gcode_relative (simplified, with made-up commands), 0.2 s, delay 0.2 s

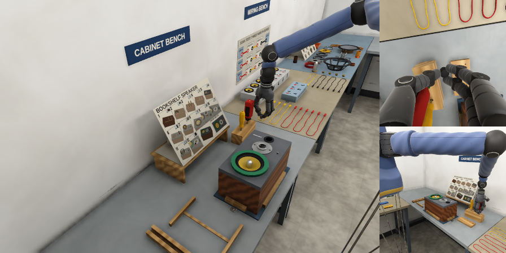R 631 -633 136, 2 0 -100, -91 41 -2, 6, tips 0 -15 175, 15 16 177, -15 11 177. Base. Camera 437 629 890, 40 -73 -56, -90 -44 -6

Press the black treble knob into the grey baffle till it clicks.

G91 G1 X-25.2 Y35.7 Z14.9 A0.4 B0.0 C-3.6 S0.0
